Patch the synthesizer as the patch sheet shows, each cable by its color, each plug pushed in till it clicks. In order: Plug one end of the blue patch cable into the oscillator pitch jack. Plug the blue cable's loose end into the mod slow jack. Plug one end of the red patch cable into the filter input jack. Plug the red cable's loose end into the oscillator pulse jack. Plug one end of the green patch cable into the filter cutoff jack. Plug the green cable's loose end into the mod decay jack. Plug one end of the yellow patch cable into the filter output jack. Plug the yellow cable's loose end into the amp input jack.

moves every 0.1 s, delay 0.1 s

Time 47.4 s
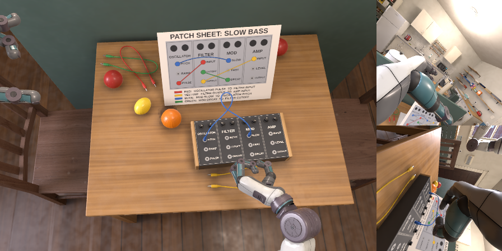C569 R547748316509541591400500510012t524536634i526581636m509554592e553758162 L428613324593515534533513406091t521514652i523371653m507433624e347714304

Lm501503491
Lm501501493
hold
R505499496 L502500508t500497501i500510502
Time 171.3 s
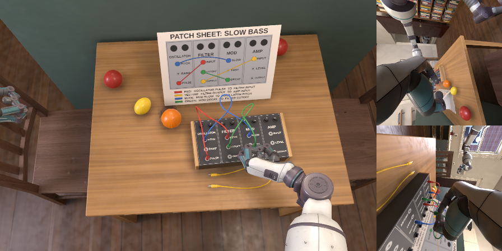C569 R550751329489549586401492491000t525543633i527567636m509556578e551692185 L369725357560564548437500578012t524465633i526419635m509445593e231698290

R503517499502499498500e499517502
R503521500e497532501
R502520501t502511495i502489493e496532500
R500511501t502510496i502490494e498516501
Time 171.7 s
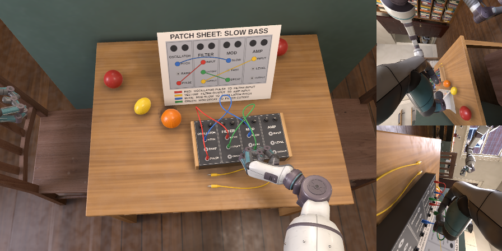C569 R552758329488547588401495490000t526543633i527567636m509556578e550699186 L369725357560564548437500578012t524465633i526419635m509445593e231697290

Rt502511495i502489493
Rt502510496i502490494
R500500499
hold
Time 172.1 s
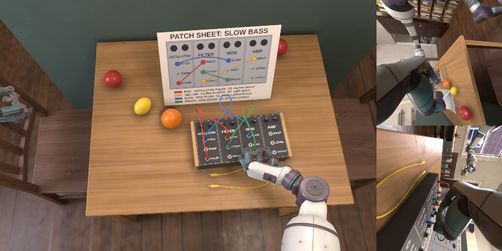C569 R551761329489547588401495490000t526543633i527567636m509556578e550703186 L369725357560564548437500578012t524465633i526419635m509445593e231697290

Rt502510495
hold
hold
hold
